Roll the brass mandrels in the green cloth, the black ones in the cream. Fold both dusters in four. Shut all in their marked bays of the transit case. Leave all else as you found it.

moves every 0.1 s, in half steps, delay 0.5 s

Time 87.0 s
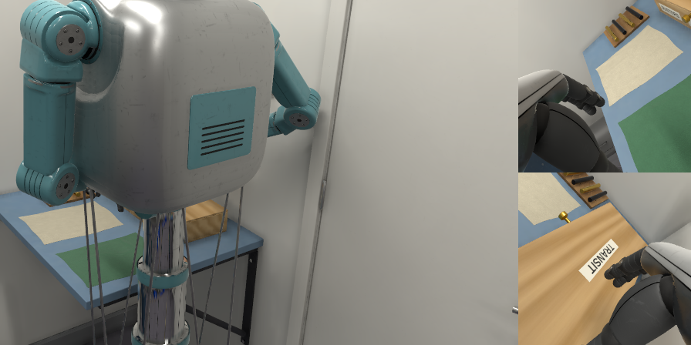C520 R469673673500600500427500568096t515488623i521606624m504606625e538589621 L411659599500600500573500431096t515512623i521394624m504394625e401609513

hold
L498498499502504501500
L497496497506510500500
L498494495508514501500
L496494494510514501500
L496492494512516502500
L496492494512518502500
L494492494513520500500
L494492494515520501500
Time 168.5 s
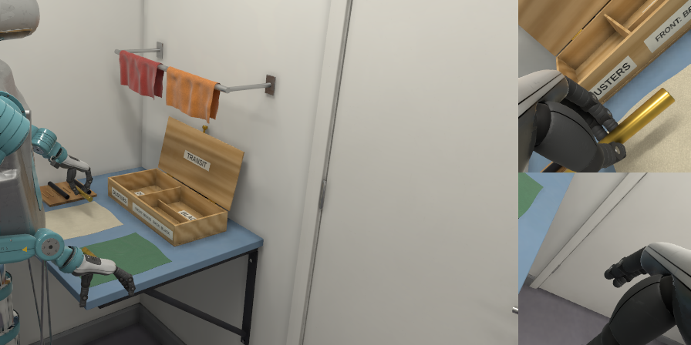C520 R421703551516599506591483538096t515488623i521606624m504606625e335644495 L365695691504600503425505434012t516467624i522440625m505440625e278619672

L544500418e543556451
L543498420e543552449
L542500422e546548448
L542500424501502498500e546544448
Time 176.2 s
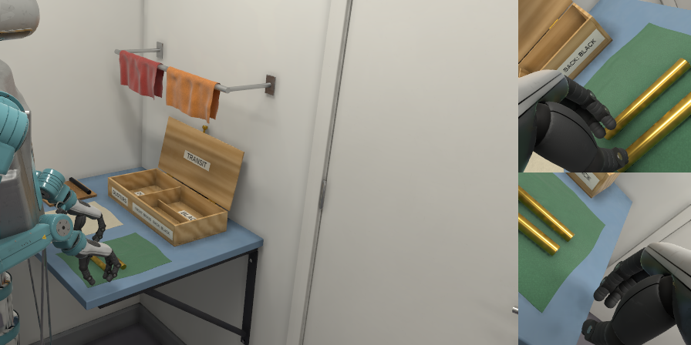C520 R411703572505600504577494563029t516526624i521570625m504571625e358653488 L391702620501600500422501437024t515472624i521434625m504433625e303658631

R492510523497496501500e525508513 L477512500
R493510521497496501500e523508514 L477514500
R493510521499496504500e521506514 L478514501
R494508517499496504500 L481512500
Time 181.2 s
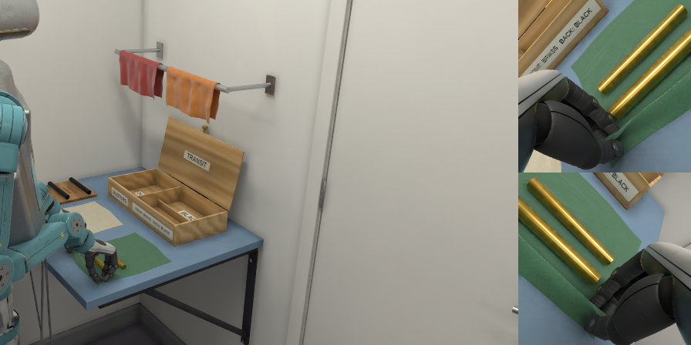C520 R408712587500600500571500570005t515534624i521556625m504554625e370658500 L379712623500600500422500438002t515463625i521445626m504445625e291653635

Rt502520493i498487495m501493496 Lt505461481i496526487m501511493
Rt504533484i497478489m501488493 Lt505459477i495528484m501512492
Rt506541478i496472485m501484491 Li495527485
Rt506540478
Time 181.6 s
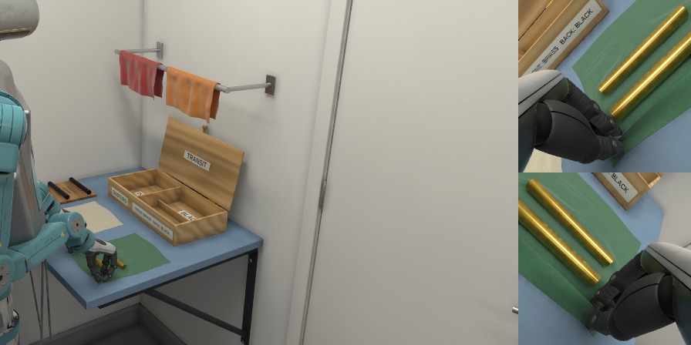C520 R408712588500600500571500570000t515537625i521552626m504549626e370658500 L379712623500600500422500438000t515463626i522448626m504450626e292653635

hold
hold
hold
hold
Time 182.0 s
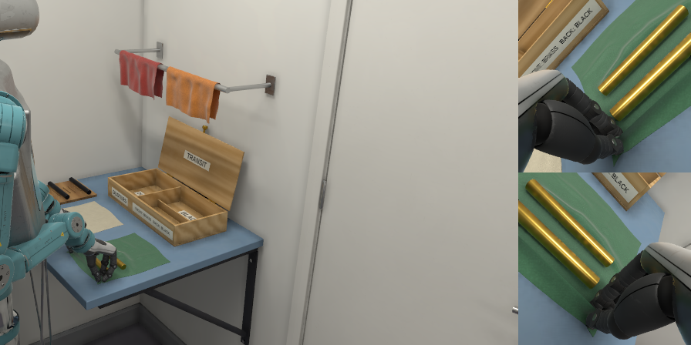C520 R408712588500600500571500570000t515538625i521550626m505549626e370658500 L379712623500600500422500438000t515460625i522449626m507450625e292653635

hold
hold
hold
hold
R501502498 L499498502
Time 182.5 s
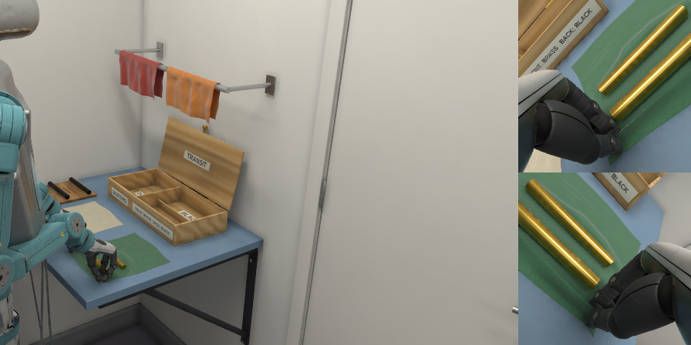C520 R408712588500600500571499570000t515539625i522549625m504549626e370658500 L379712623500600500422500438000t515460625i522449626m506450625e292653635

R503496499e516502497 L501494504
R506490502e526502499 L502488505
R507486505e523502500 L504486508
R509484505499500502500e518500504 L506484508
R511486506e514500509 L509484510
R514488509e518502509 L511488510
R513492511e523502508 L512492513
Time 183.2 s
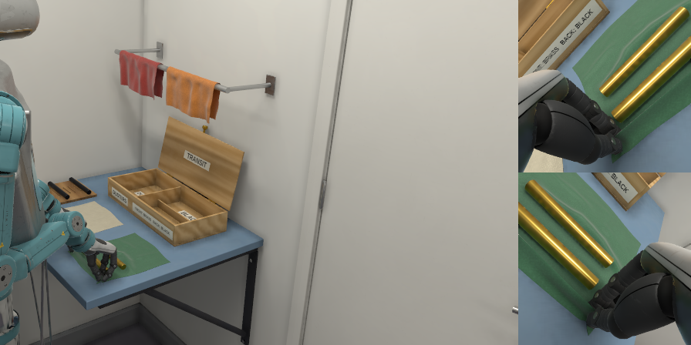C520 R409711588500600500571500570000t515539625i522549625m504549626e372659500 L379711623500600500422500438000t515459625i522449626m506449625e292653635

R516494510e526502509 L512494513
R515494512e526500509 L514494514
R515496512e522500510 L514496514
R516498510e515500512 L514498514
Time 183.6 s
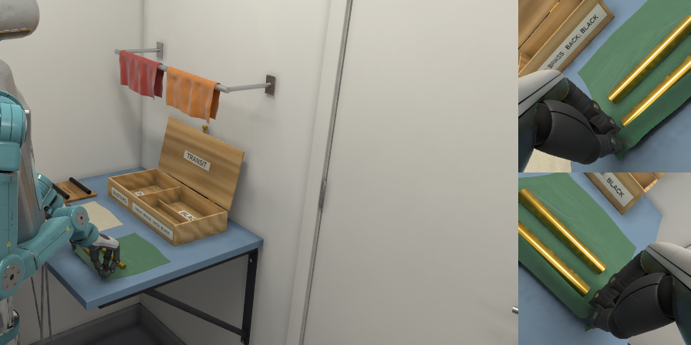C520 R410708589499600500571501570000t515539625i522549625m504549626e375659501 L381708625500600500422500438000t515460625i522449626m506449625e292653636

R514500509e509502512 L512498513
R512500508e507502511 L509498512
Re506500506 L506500508
R504500501
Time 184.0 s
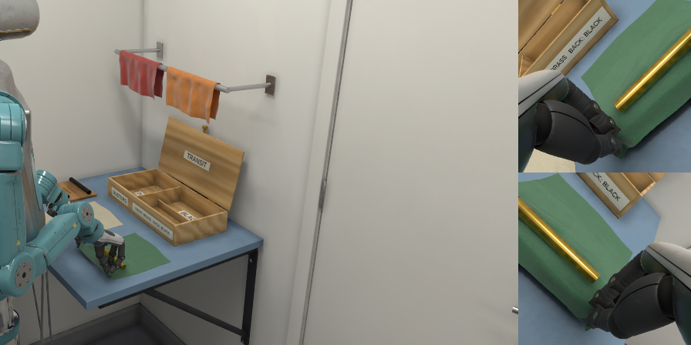C520 R413707592499600500571501570000t515539625i522549625m504549626e381659503 L384706627500600500422500438000t515460625i522449626m506449625e295654637

hold
hold
hold
hold
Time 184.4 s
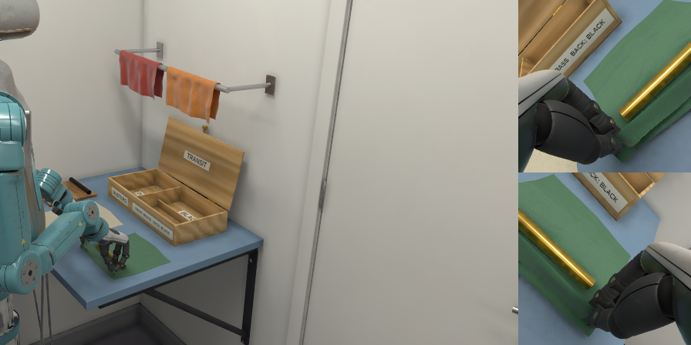C520 R416706594499600500571501570000t515539625i522549625m504549626e383659505 L386706629500600500422500438000t515460625i522449626m506449625e297654638

hold
hold
hold
hold
